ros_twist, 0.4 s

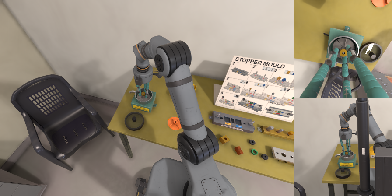R 504 362 943, 0 0 -100, -55 -84 0, 33. Base. Camera 11 190 1586, 58 18 -80, 29 -96 0

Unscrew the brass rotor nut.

twist: {linear: {x: -0.001, y: 0.000, z: 0.002}, angular: {x: 0.00, y: 0.00, z: -2.10}}
gripper: {position: 0.033}
cmd_vel: {linear: {x: 0.000, y: 0.000}, angular: {z: 0.000}}
